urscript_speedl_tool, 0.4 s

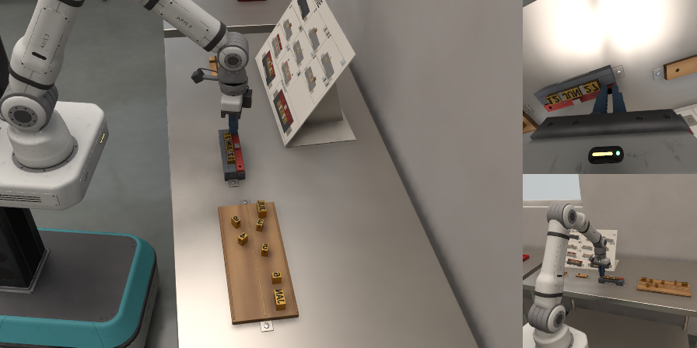R -45 910 1103, 0 100 0, 9 0 100, 9. Base. Camera 955, 2 70 72, 100 -3 0

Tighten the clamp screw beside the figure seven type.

speedl(in_tool([0.000, 0.000, 0.001, 0.00, 0.00, 2.00]), a=5)
rq_move(255)
set_base([0.000, 0.000, 0.000])
